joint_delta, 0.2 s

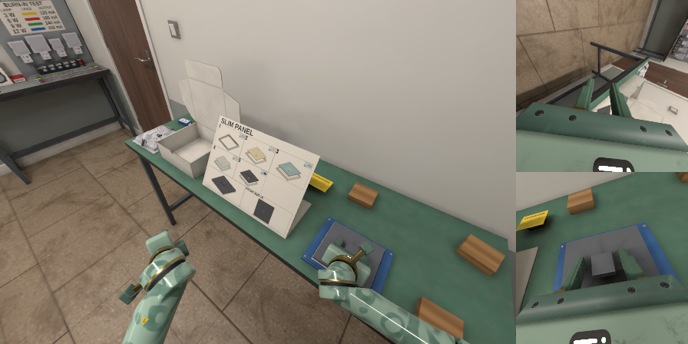R joints 18 30 -55 99 0 -102 -51, 457 -270 41, 69 -51 -51, -60 -80 -2, 60. L joints -8 0 -15 126 -11 -96 -16, 398 260 125, 60 45 -66, 53 40 75, 30. Torso joints 403. Base. Camera 128 3 646, 74 3 -67, 4 -100 0

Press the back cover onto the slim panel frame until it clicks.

R490503514538512471489500 B500500500
